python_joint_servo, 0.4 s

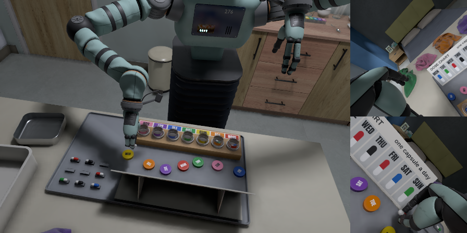R joints 57 70 -59 109 65 -76 90, 539 -283 93, 0 0 -100, 99 -13 0, 0, tips 13 30 105, 14 49 106, 5 37 57. L joints 122 65 -80 113 118 -100 107, 474 107 391, 0 0 -100, -100 0 0, 81, tips 13 10 103, 18 -89 104, 3 -90 105. Torso joints 245. Base. Camera 1042 -196 721, -71 5 -70, 0 100 7
right.servo_j([0.996, 1.224, -1.035, 1.902, 1.135, -1.321, 1.567])
right.gripper.move(0.000)
right.move_thumb(0.013, 0.030, 0.105)
right.move_index(0.014, 0.049, 0.106)
right.move_middle(0.005, 0.037, 0.057)
left.servo_j([2.133, 1.129, -1.393, 1.968, 2.058, -1.737, 1.865])
left.gripper.move(0.081)
left.move_thumb(0.013, 0.010, 0.103)
left.move_index(0.018, -0.089, 0.104)
left.move_middle(0.003, -0.090, 0.105)
torso.move(0.245)
base.move(0.000, 0.000, 0.000)

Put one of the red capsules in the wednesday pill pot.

right.servo_j([1.063, 1.031, -1.085, 2.017, 1.143, -1.634, 1.880])
right.move_thumb(0.013, 0.036, 0.104)
right.move_index(0.013, 0.044, 0.104)
right.move_middle(0.005, 0.037, 0.058)
left.servo_j([2.133, 1.129, -1.393, 1.969, 2.058, -1.737, 1.865])
